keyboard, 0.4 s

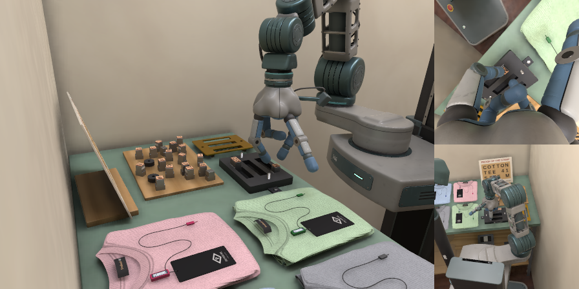R 138 291 669, 3 100 -5, -90 0 -44, 20, tips 0 -20 157, 126 0 136, 0 20 158, 23 0 98. Base. Camera 353, 1 37 93, 100 -2 0

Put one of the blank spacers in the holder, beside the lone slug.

> a77 r8 s15 i1 q3 j1 x1
